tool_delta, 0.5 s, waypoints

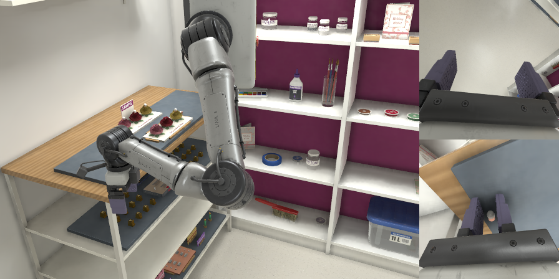R -17 711 1954, 0 100 0, -57 0 -82, 23. L -258 630 917, 0 100 0, 10 0 100, 94. Base. Camera 742, -2 45 89, 100 4 0

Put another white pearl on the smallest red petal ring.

R500500502500500500477 L500500500 B500500500
